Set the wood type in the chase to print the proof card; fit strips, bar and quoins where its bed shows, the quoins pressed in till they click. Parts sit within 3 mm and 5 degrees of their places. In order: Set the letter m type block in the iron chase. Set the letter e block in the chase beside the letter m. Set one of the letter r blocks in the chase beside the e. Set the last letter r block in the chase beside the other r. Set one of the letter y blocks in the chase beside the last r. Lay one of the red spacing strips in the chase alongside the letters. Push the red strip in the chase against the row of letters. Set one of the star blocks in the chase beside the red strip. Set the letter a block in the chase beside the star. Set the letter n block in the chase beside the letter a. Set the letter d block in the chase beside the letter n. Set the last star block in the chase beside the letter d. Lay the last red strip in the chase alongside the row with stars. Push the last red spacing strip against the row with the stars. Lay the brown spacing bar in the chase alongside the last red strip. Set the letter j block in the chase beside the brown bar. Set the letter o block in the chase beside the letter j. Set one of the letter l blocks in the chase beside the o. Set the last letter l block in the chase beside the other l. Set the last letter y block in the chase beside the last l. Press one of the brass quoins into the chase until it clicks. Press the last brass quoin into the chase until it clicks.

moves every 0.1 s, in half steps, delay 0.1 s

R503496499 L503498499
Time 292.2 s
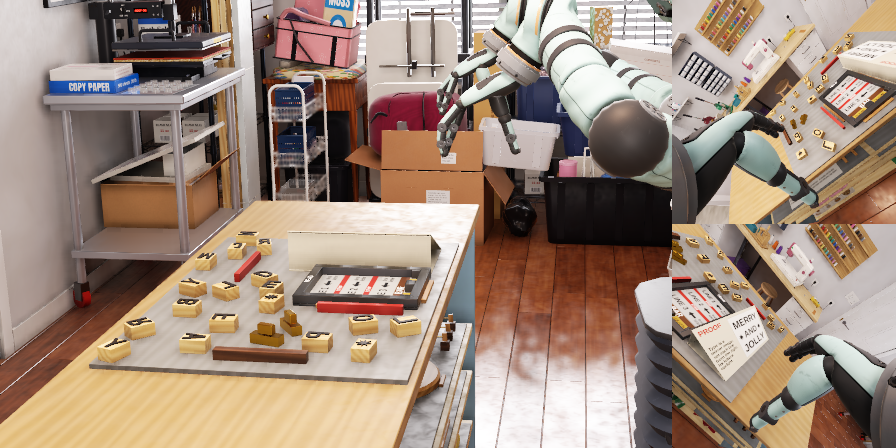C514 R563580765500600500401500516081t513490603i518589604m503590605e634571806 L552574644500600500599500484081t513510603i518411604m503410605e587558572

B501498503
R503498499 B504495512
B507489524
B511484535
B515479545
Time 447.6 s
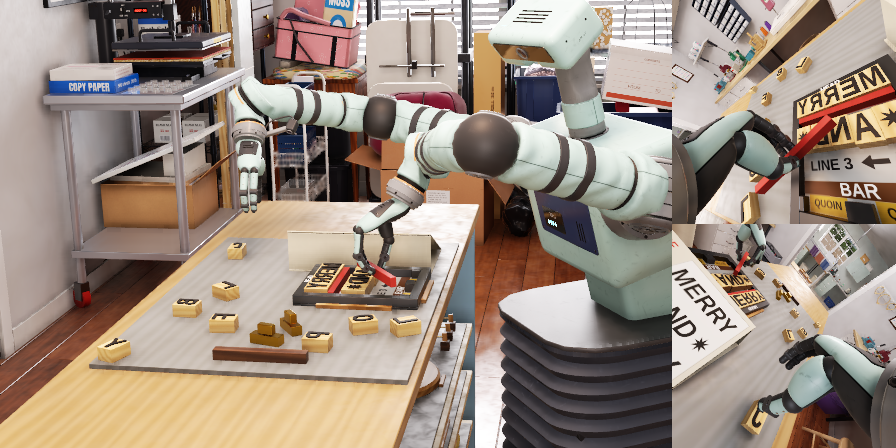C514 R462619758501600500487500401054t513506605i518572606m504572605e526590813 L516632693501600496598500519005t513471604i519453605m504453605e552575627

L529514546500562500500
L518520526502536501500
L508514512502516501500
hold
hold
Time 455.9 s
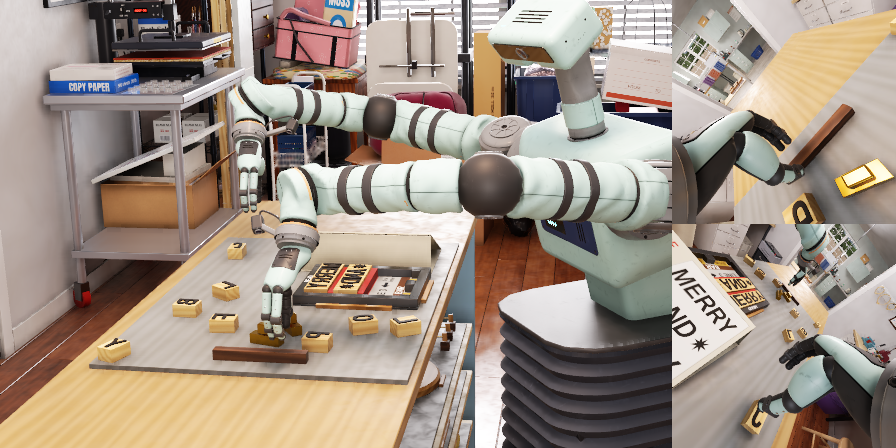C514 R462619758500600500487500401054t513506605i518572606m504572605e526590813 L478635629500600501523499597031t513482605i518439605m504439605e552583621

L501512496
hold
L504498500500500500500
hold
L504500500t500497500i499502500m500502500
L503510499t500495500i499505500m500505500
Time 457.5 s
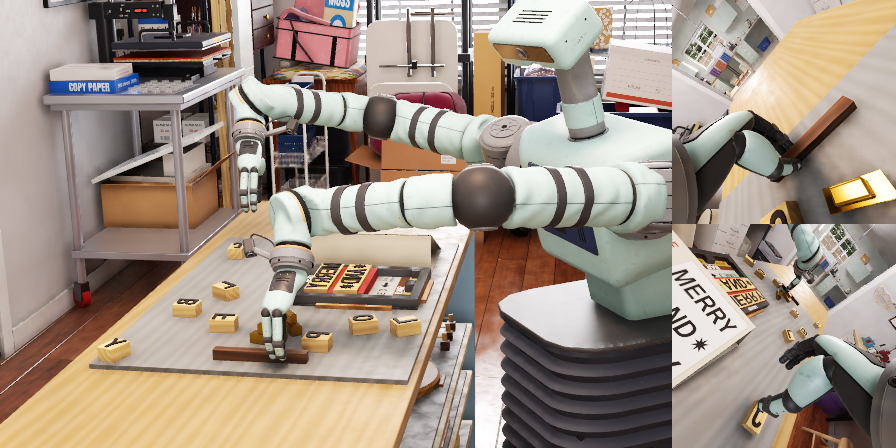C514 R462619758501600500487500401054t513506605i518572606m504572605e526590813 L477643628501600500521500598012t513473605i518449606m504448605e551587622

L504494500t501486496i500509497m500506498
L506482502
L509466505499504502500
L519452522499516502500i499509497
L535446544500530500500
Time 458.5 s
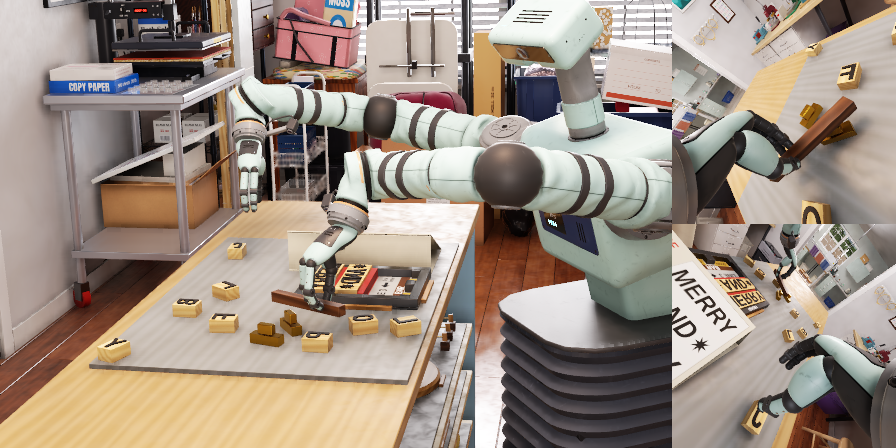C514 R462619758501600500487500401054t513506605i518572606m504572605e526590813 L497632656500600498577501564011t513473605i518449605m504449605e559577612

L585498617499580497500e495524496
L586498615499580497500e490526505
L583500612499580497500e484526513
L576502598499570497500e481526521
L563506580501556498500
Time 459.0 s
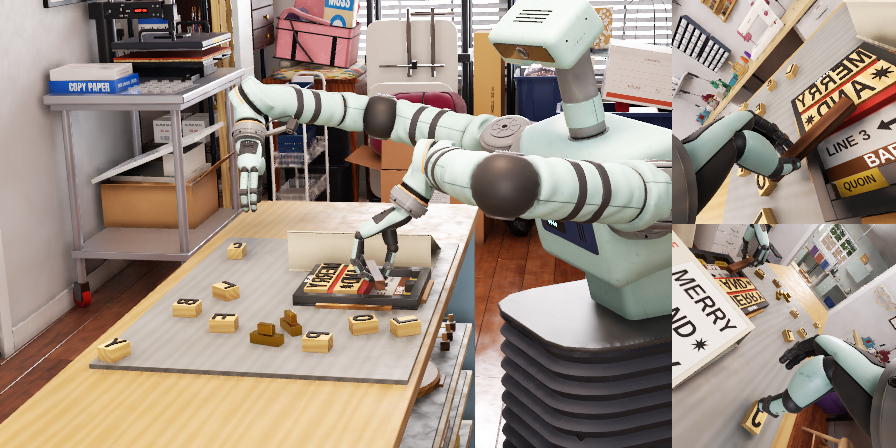C514 R462619758501600500487500401054t513506605i518572606m504572605e526590813 L519632686499600495600500497011t513473605i518449605m504449605e556582614

L540508552503538499500
L520514525503520499500
L509508510
L506502502500502500500
hold
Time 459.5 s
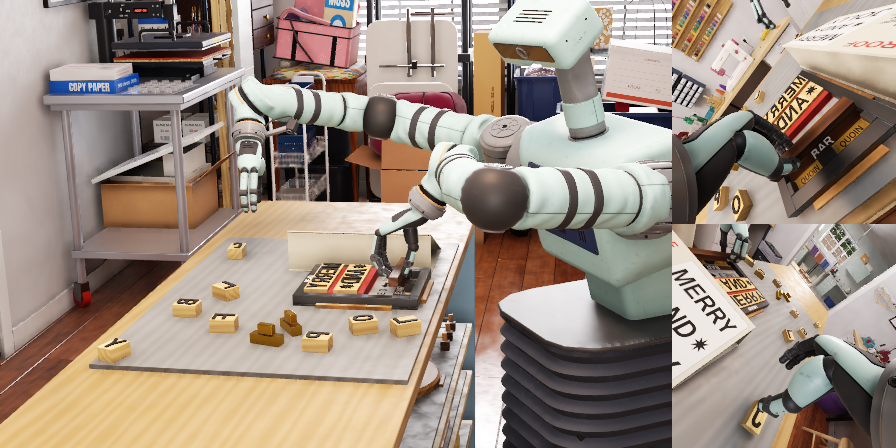C514 R462619758501600500487500401054t513506605i518572606m504572605e526590813 L524635694499600496598500478011t513473605i518449605m504449605e554585616

hold
hold
hold
L500502500501500498500
L500508500501500496500
L500510500
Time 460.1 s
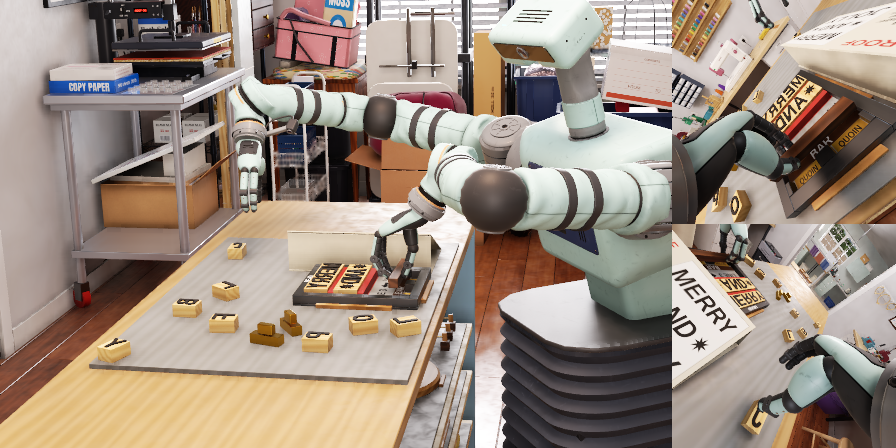C514 R462619758500600500487500401054t513506605i518572606m504572605e526590813 L524636694501600496598499478011t513473605i518449605m504449605e554586616

L502508501500500500500
L504504501
L506502502502500501500
L504506500504500500500
L503508497505500498500
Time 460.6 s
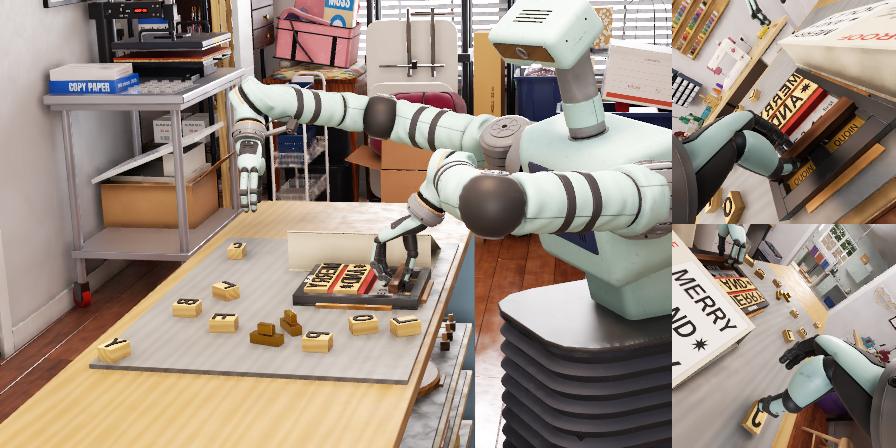C514 R462619758500600500487500401054t513506605i518572606m504572605e526590813 L524639695501600497598499478011t513473605i518449605m503449605e554589616

L503508497507500498500
L503506497
L503504497503500499500
L503502497
hold
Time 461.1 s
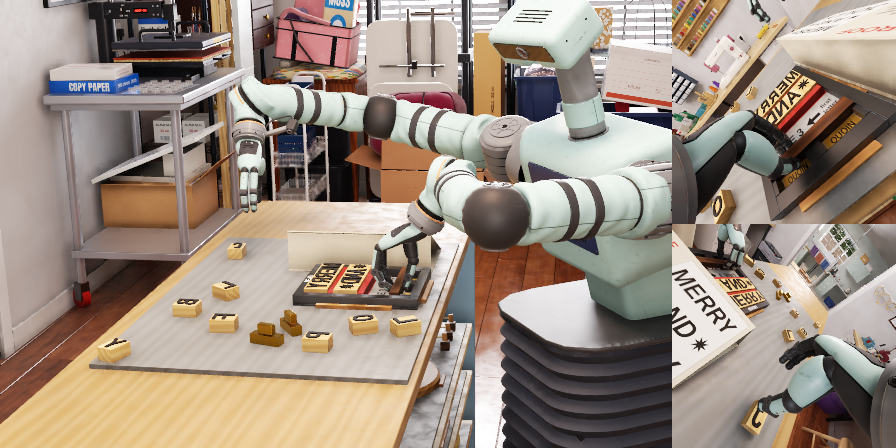C514 R462619758500600500487500401054t513506605i518572606m504572605e526590813 L524641694502600501598498478011t513473605i518449605m503449605e555592614

hold
hold
R497496501 Lt501493498i500505499m500503499
R492500505 L503498499t500501500i500501500m500501500
R483518511 Li500499500m500499500
R475538514500502500500 Lt500501500i500498500m500498500
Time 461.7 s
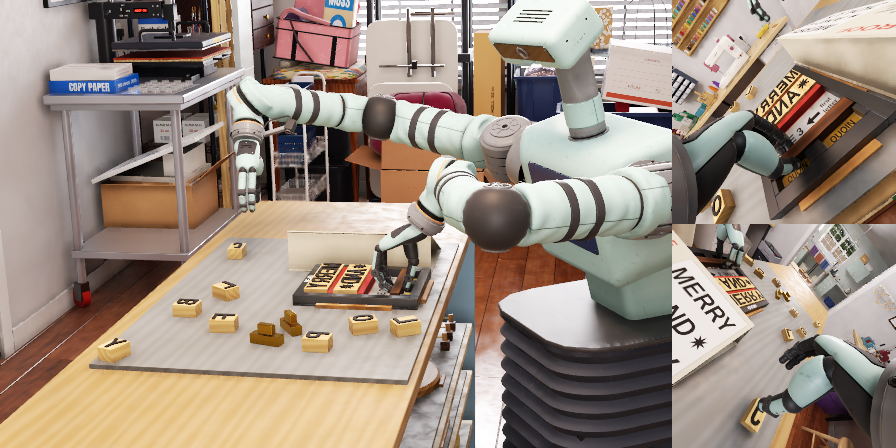C514 R460620759501600500487500401054t513506605i518572606m504572605e525591811 L524641694502600501598498478013t513475605i518449606m503449606e555592614

R473560515 L503488499t500501500i500497500m500497500
R473572515 L501474496t500502500i500497500m500497500
R480556512 L498444484499502502500t500508500i500492500m500492500
R489530506501502503500 L490418464499508502500t500512500i500488500m500488500
R497508501 L477412427500514500500t500516500i500484500m500484500
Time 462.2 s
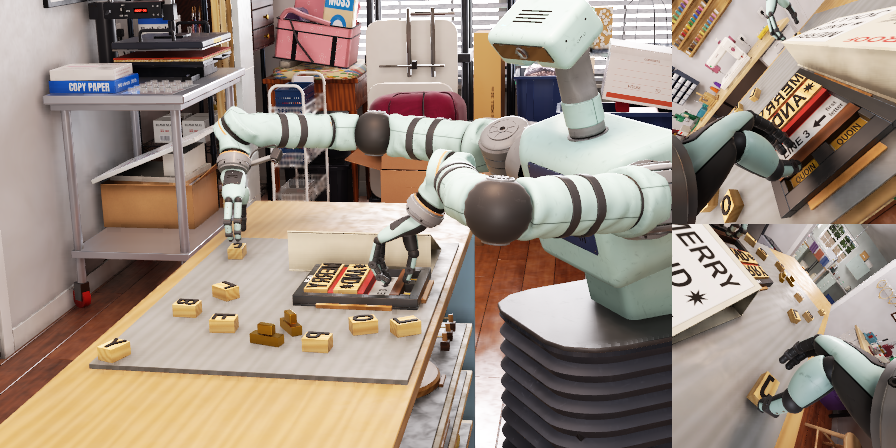C514 R452636763501600499486500401054t513506605i518572606m504572605e522598809 L523633692502600500597499477025t513479605i518442606m503442606e558585610

R503498499 L466420394500518500500
L458448376502522501500e572524421
L456476371499524502500e567542432
L454492370499524502500
L454496375499522502500
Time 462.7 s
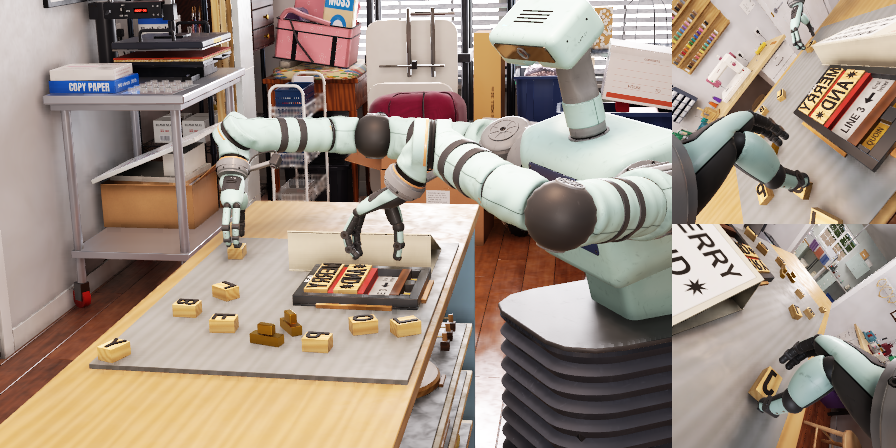C514 R452637763500600500486500401054t513506605i518572606m504572605e522599809 L512619661501600501591499458052t513493605i518428606m503428606e577590591

L458498381497522503500
L464498394497520503500
L478500429497514501500
L490500464
L497496486499502502500
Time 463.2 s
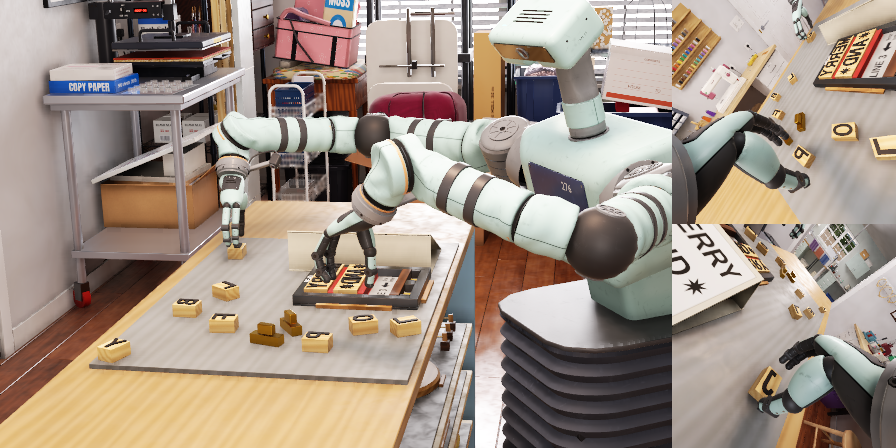C514 R452637763500600500486500401054t513506605i518572606m504572605e522599809 L503619635501600501583500444053t513493605i518428606m503428606e583594587

hold
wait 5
L502498501
hold
hold
L502496501
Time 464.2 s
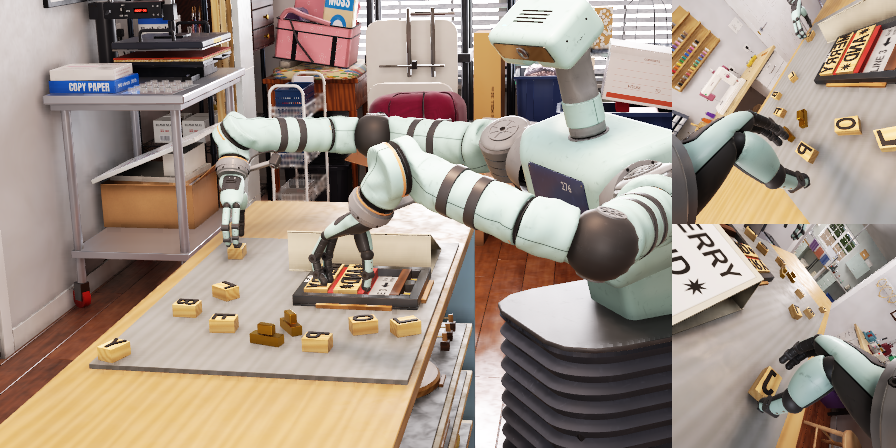C514 R452637763500600500486500401054t513506605i518572606m504572605e522599809 L502619634500600500582500443053t513493605i518428606m503428606e583594586

hold
R503504499t499504500i500496500m500495500
R503516499
R504520500t500504500m500495500
R504514500t500503500i500495500m500495500
R503506499t500504500i500495500m500495500
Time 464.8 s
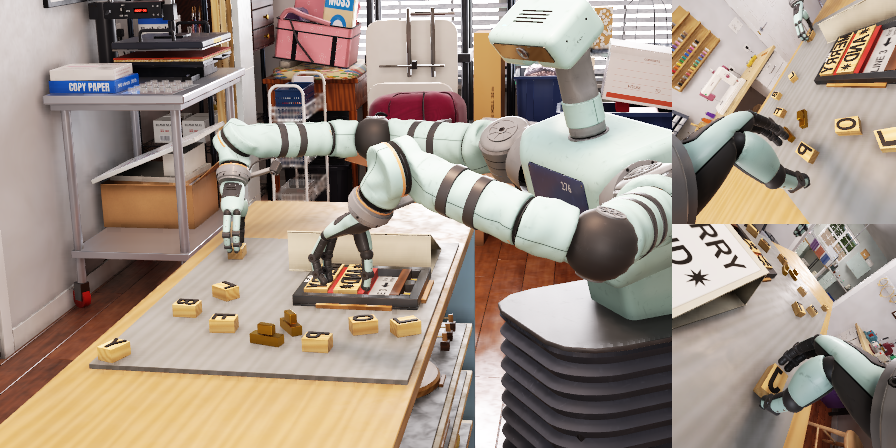C514 R452641763500600500486500401044t513510605i518567606m504566606e522601809 L502619634500600500582500443053t513493605i518428606m503428606e583594587

Rt500504500i500494500m500495500
Rt500504500i500494500m500495500
Rt500500499i500494500m500494500
Rt500503499i500498499m500499499
Rt500509499i500497499m500499499
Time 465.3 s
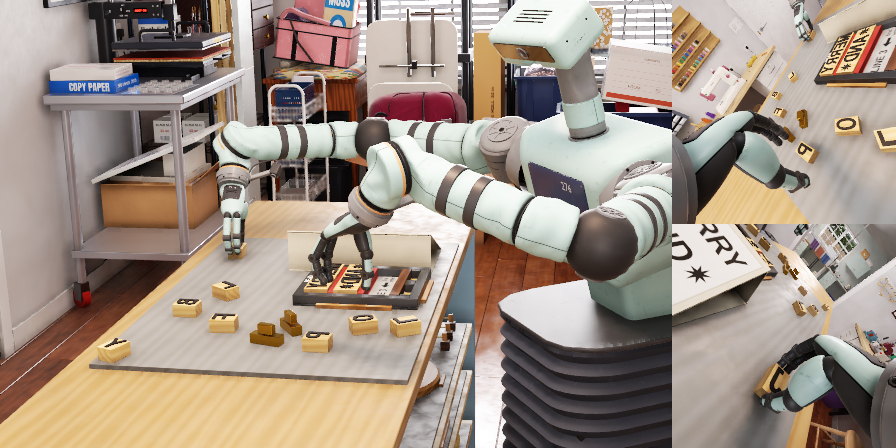C514 R452641763500600500486500401037t513510604i518560606m504561606e522601809 L502619634500600500582500443053t513493605i518428606m503428606e583594587

Rt501514499i500495499m500499499
Ri499494499m500497499
R504492500t501512498i499492498m500495499
R505482498500504500500
R516458491500520500500
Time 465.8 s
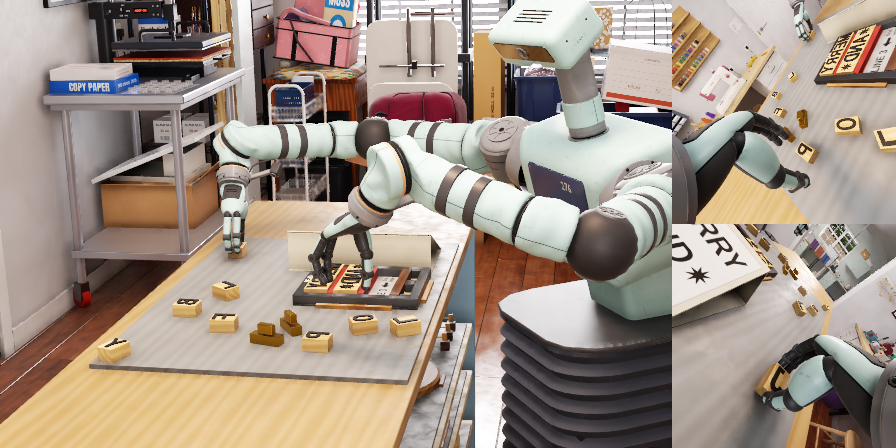C514 R452640763500600500484500401035t513513604i517561605m504562605e522600809 L502619634500600500582500443053t513493605i518428606m503428606e583594587

R534428479500544500500
R558414462500568500500
R583418446501584498500
R596432434501590498500
R600458431498590499500
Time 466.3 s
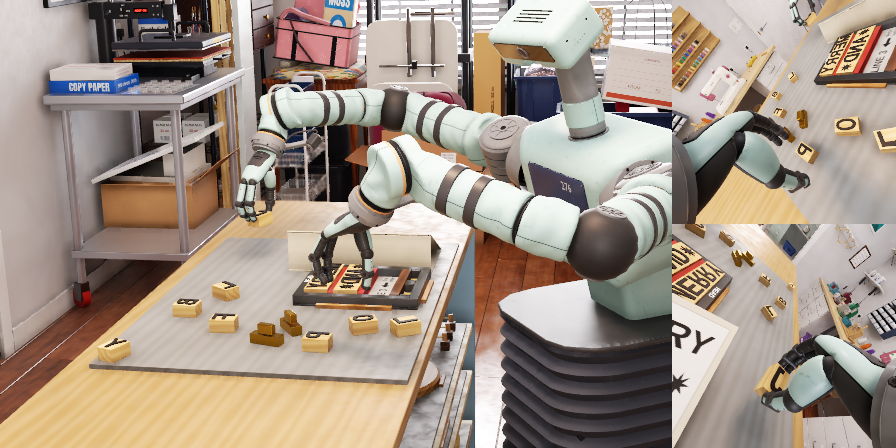C514 R469621752501600501428502431035t513513604i517561605m504561605e535584821 L503619634500600500582500443053t513493605i518428606m503428606e583594587

R600480430498590499500
R600492430498590499500
R601494428498592499500
R606494425498578499500e429452395
R615494420500556500500e441430376
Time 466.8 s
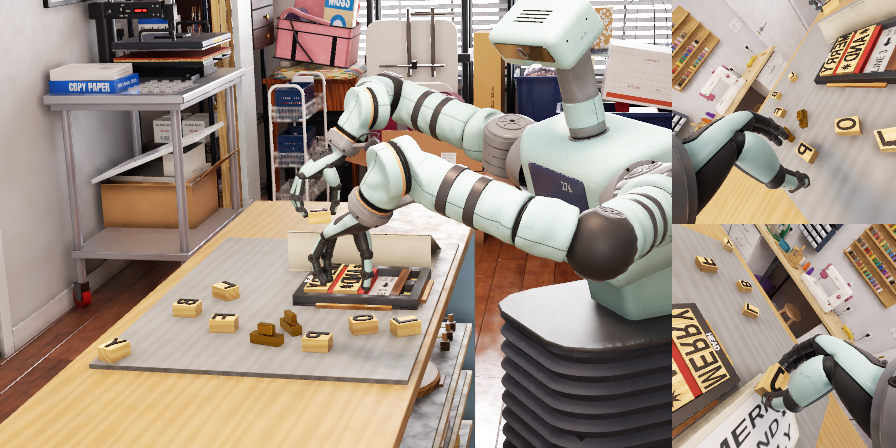C514 R497618732500600499400500505035t513513604i517561605m504561605e525575807 L502619634500600500583500443053t513493605i518428606m503428606e583594587

R613502424502536501500e456428371 L504496500
R602514432
R580534448e491446398
R553562469e511438412
R525562486e520444433
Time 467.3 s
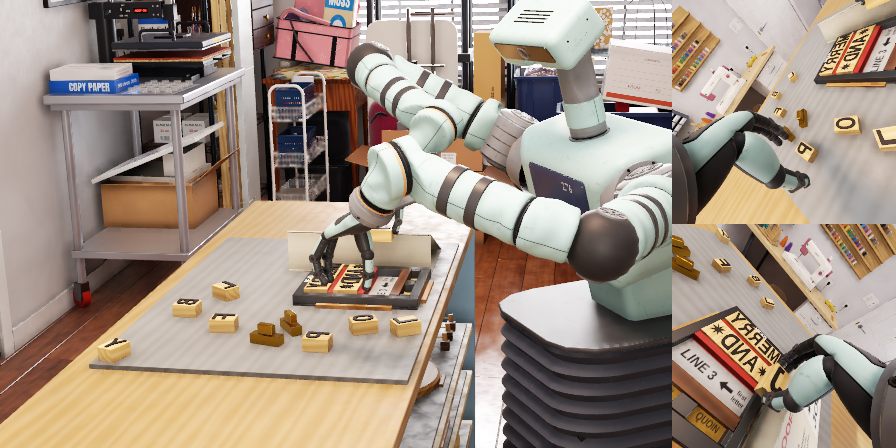C514 R520627716499600500402499521035t513513604i517561605m504561605e520556777 L503619634500600500582500443053t513493605i518428606m503428606e583594587

R510540495e514468458
R504520501e505490481
hold
R501500503
R502498501500502500500
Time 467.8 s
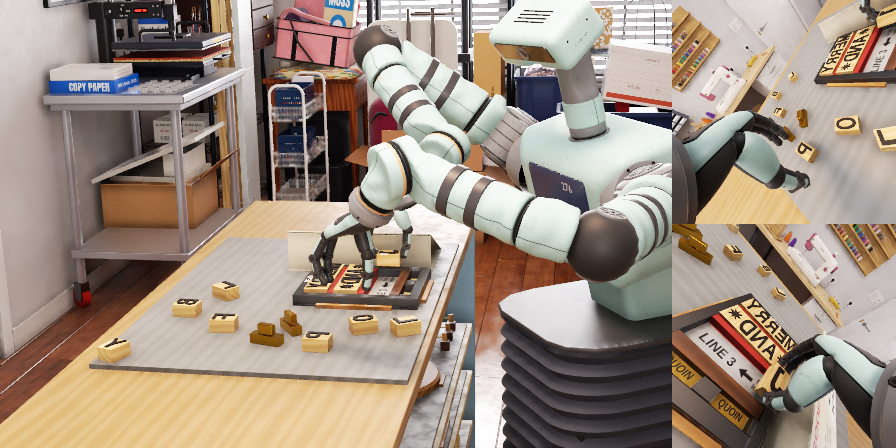C514 R521633716500600499402500521035t513513604i517561605m504561605e523552771 L502619634500600500582500443053t513493605i518428606m503428606e583594587

hold
R502496501500500500500
hold
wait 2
R501498503
R500498504
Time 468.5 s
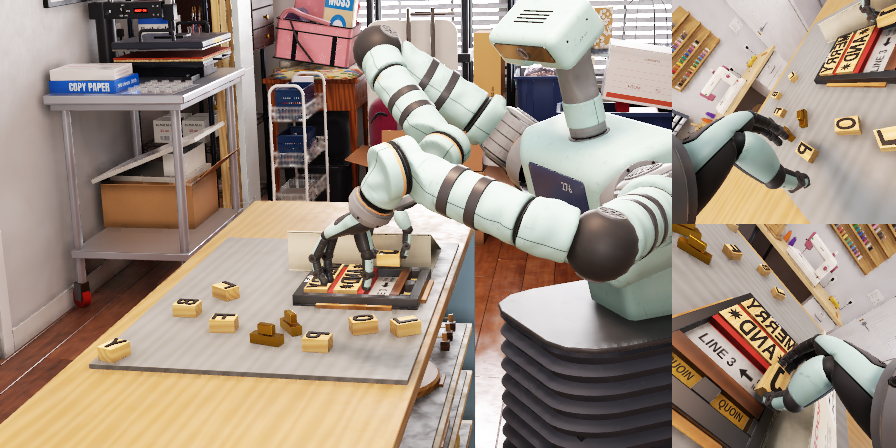C514 R521633716500600500402500522035t513513604i517561605m504561605e523551771 L502619634500600500583500443053t513493605i518428606m503428606e583594587

Rt500512499i500493499
hold
hold
R502504501503498499500
R502510501505498498500
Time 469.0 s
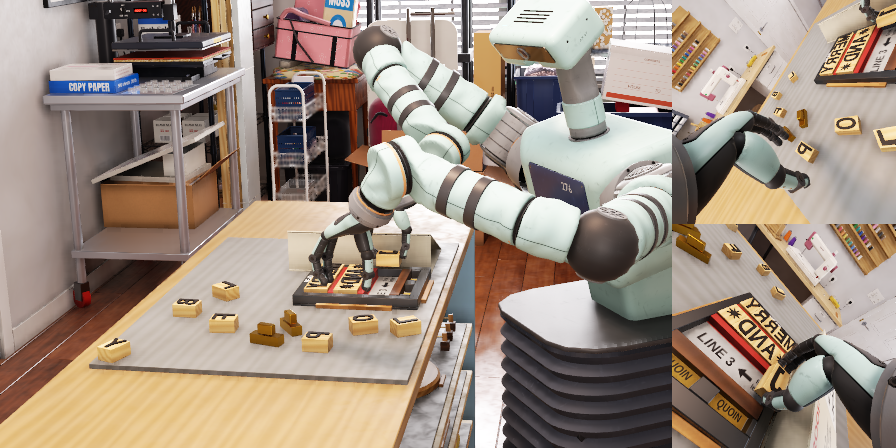C514 R521634716500600500402500521035t512513605i518561605m504561605e522552771 L502619634500600500582500443053t513493605i518428606m503428606e583594587

R500514500504498500500
R501516503
R502512505e498502493
R502506505e502494494
R503502503e501496496
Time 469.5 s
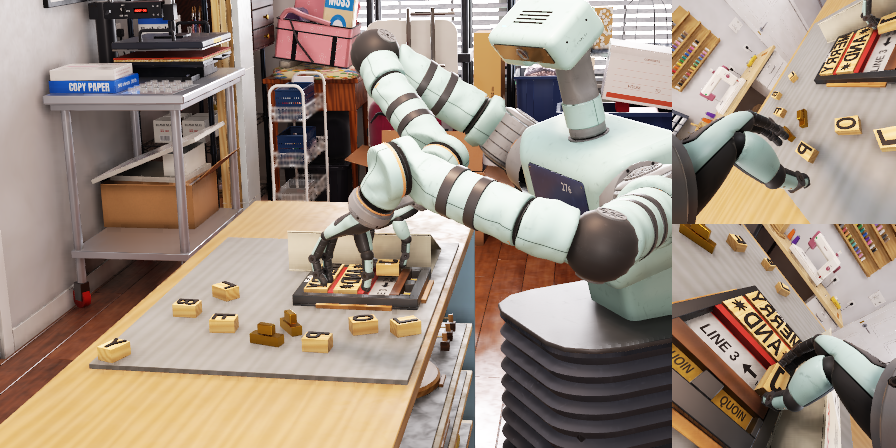C514 R521638716501600503402500520035t512513605i518561605m504561605e522552768 L502619634500600500583500444053t513493605i518428606m503428606e583594586

R503500503e501498496
hold
R501498503
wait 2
Rt500509499i500494499m500497499
R501500503t500503500i500498500m500499500
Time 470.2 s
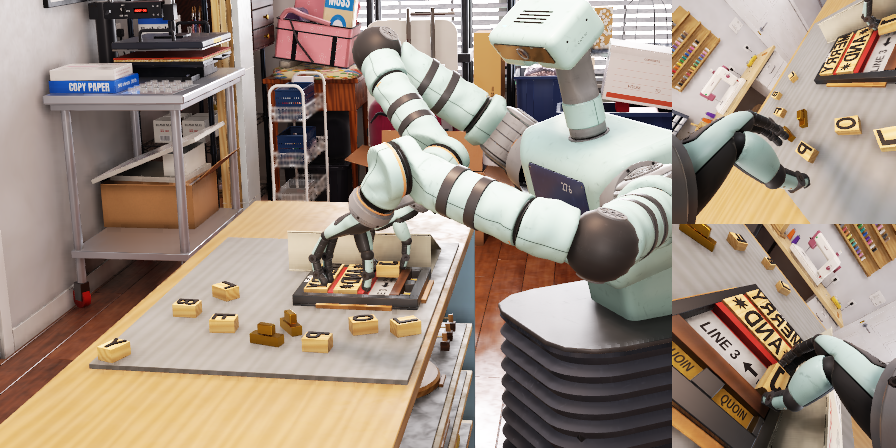C514 R521638716501600502402500520036t513513605i518561605m504561605e522552767 L502619634500600500582500443053t513493605i518428606m503428606e583594586

Rt500499500i500501500m500501500
R502496501t500499500i500501500m500501500
R503486499500498500500t500498500i500502500m500502500
R506470490500492500500t500498500i500503500m500503500
R516442459498470499500t500495500i500507500m500507500
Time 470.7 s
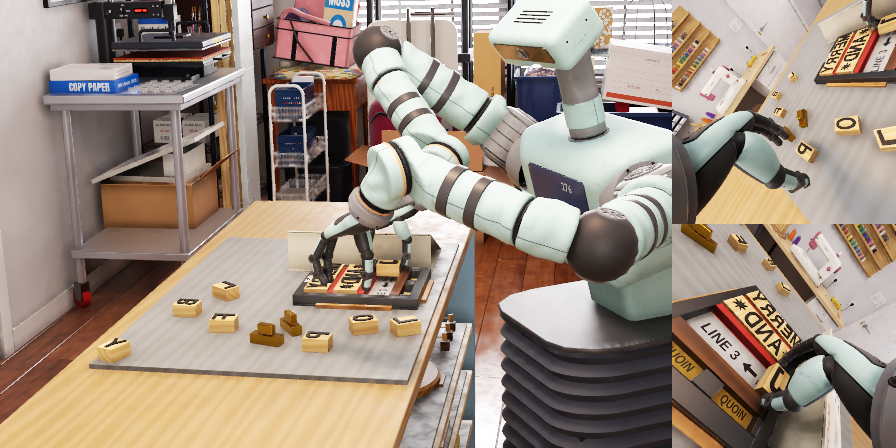C514 R522636715501600503402500517041t513510605i518564606m504564606e523550768 L502619634500600500582500443053t513493605i518428606m503428606e583594587

R525422424498444499500t500495500i500508500m500508500
R533432393497420501500
R537454371497404501500t500499500
R541476361496398499500
R541490361497398497500
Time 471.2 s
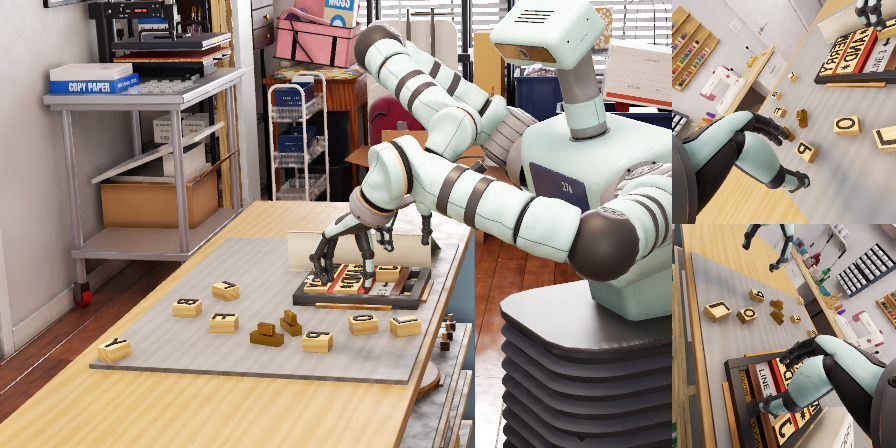C514 R531622685499600502416501445053t513506605i518571606m504572606e520554762 L503619634500600500583500444053t513493605i518428606m503428606e583594587

R538496369496402499500
R537498383494412498500
R527498418494438498500
R516498455496464499500
R507498481496484499500
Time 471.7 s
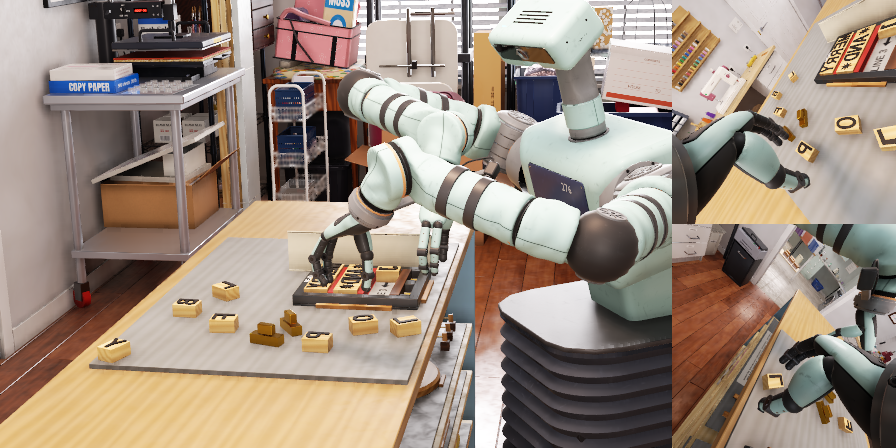C514 R538621659500600501469501405053t513506605i518572606m504572606e514570748 L502619634500600500583500443053t513493605i518428606m503428606e583594586

hold
hold
hold
R501498503500500500500
B500504495
B500510487
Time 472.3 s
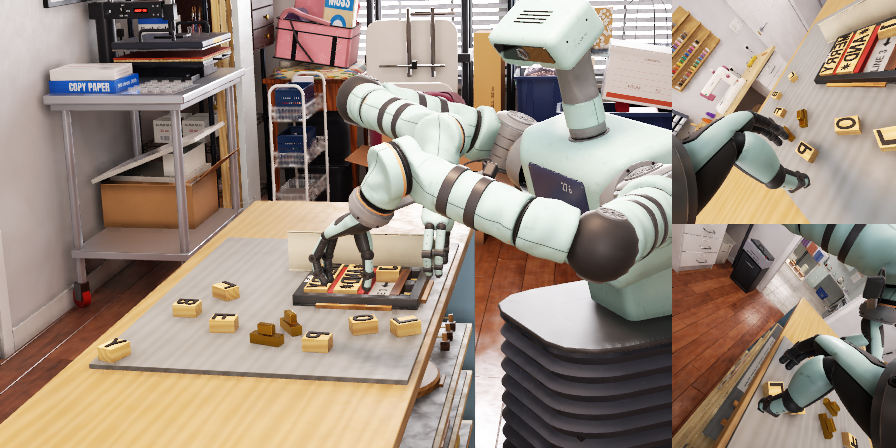C514 R538621658501600500470500404053t513506605i518572606m504572606e514571748 L502619634500600500582500443053t513493605i518428606m503428606e583594586

B500518478
B501525469
R504498495 B501531460
B501537453
B502543446
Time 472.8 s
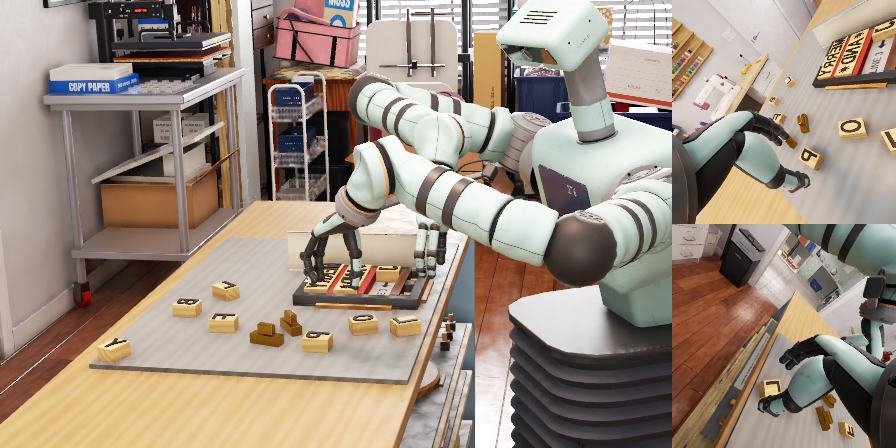C514 R536621656501600500460500408053t513506605i518572606m504572606e523571748 L497619637500600500575500434053t513493605i518428606m503428606e570594579

B503549439
B503553433
B503556428
B504559425
B505562422
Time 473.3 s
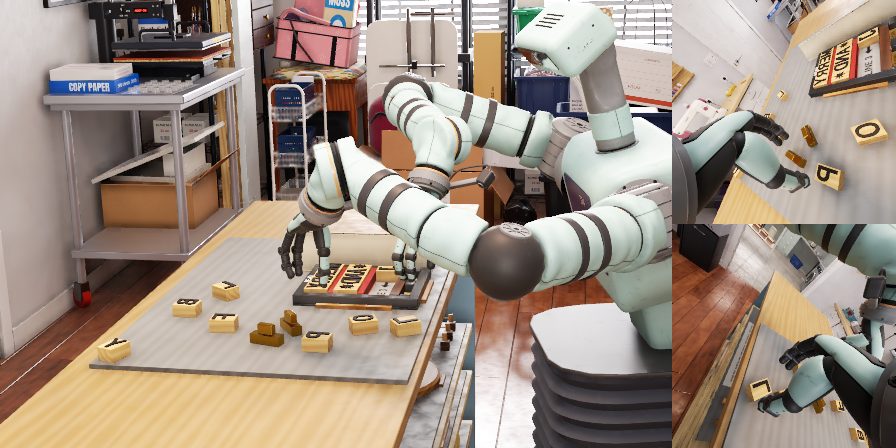C514 R529621653500600500438500421053t513506605i518572606m504572606e540571745 L487619644500600500557500418053t513493605i518428606m503428606e541594570

B505563420
B504563420
B504563421
B504562422
B504559425
